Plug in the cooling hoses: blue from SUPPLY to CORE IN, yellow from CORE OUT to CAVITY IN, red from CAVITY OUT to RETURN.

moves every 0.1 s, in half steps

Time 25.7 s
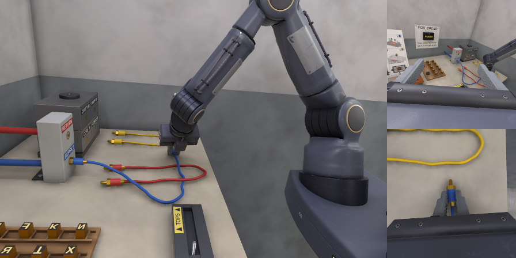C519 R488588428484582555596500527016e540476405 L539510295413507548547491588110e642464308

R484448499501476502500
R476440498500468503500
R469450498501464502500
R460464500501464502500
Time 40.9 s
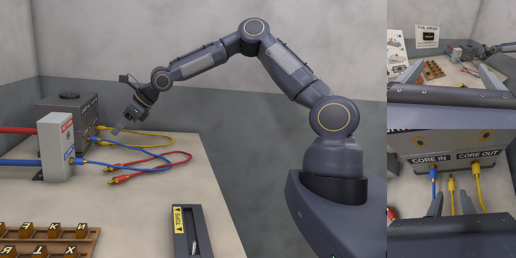C519 R438577435439579493488500599033e542494451 L539510295413507548547491588110e642463307

hold
R503498500
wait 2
R492512499
R480528497500502500500
R474536495
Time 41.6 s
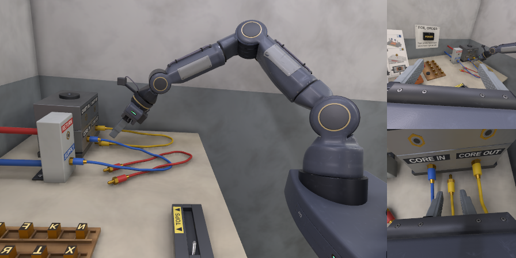C519 R436580435439579493488500599033e540496450 L539510295413507548547491588110e642463307

R472534493
R476532495
R479528495501502502500
R488516497
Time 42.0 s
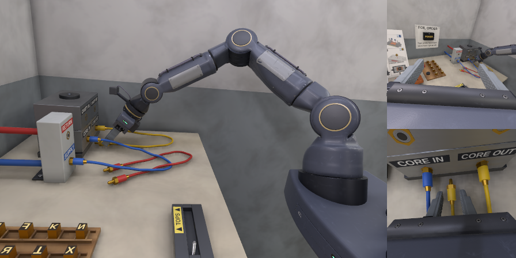C519 R430587434439579493489500599033e534502449 L539510295413507548547491588110e642463308

hold
hold
R500496500500500500467
hold
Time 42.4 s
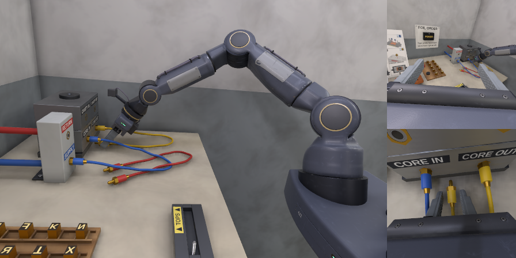C519 R429588434438579494489500599033e533503448 L539510295413507548547491588110e642463308

R502498499
hold
hold
hold
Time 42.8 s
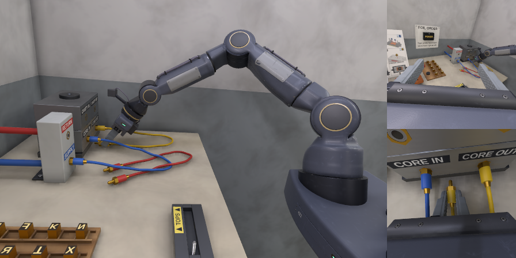C519 R430588434438579494489500599016e533503448 L539510295413507548547491588110e642463307

hold
hold
R520478500
R538456497500498500500
R538434487500498503500
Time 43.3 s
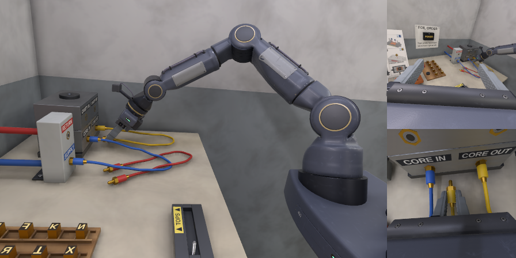C519 R434583433438578493489500599016e536499449 L539510295413507548547491588110e642463308

R527426475e534456499
R511422467500498500500e524464492
R499428466500498500500
R495438466
